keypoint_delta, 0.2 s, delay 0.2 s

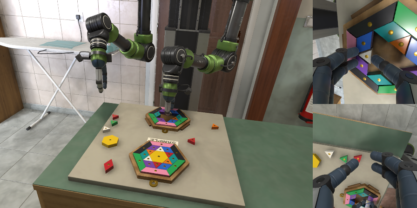R -201 329 778, 1 100 0, -12 0 99, 20, tips 0 -19 146, 12 18 147, -12 18 147. L 76 427 798, 6 94 34, -17 34 -92, 21, tips 0 19 145, 12 -19 147, -12 -18 147. Base. Camera 1307, 2 45 89, 100 -5 0

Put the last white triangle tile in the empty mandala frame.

R500500500501500496500500505t500499500i500501500m500501500 L501495505499502496500499504t500500500i500500500m500500500 B500500500
